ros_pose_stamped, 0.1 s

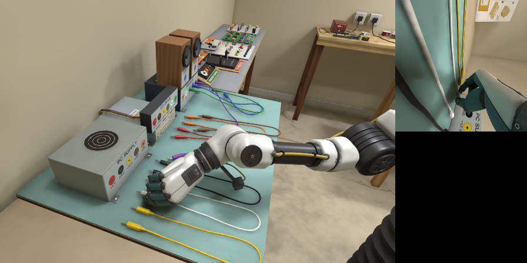R 700 -277 16, 73 -40 -56, 52 85 7, 0, tips 14 37 124, 17 58 126, 6 44 65, -9 40 58, -21 40 52. Base. Camera 702 97 464, -22 -78 -59, -97 22 6
pose: {position: {x: 0.7004, y: -0.2774, z: 0.0161}, orientation: {x: 0.254, y: 0.846, z: -0.096, w: 0.459}}
gripper: {position: 0.0000}
thumb: {thumb_x: 0.0136, thumb_y: 0.0373, thumb_z: 0.1244}
index: {index_x: 0.0173, index_y: 0.0578, index_z: 0.1256}
middle: {middle_x: 0.0062, middle_y: 0.0438, middle_z: 0.0651}
ring: {ring_x: -0.0093, ring_y: 0.0403, ring_z: 0.0580}
little: {little_x: -0.0212, little_y: 0.0404, little_z: 0.0524}
base: {forward: 0.0000, left: 0.0000, turn_left: 0.000}

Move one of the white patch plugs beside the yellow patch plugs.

pose: {position: {x: 0.6929, y: -0.2722, z: 0.0409}, orientation: {x: 0.254, y: 0.846, z: -0.096, w: 0.459}}
thumb: {thumb_x: 0.0156, thumb_y: 0.0453, thumb_z: 0.1224}
index: {index_x: 0.0173, index_y: 0.0488, index_z: 0.1226}
middle: {middle_x: 0.0062, middle_y: 0.0448, middle_z: 0.0631}
ring: {ring_x: -0.0103, ring_y: 0.0408, ring_z: 0.0565}
little: {little_x: -0.0211, little_y: 0.0410, little_z: 0.0510}
base: {forward: 0.0000, left: 0.0001, turn_left: 0.000}
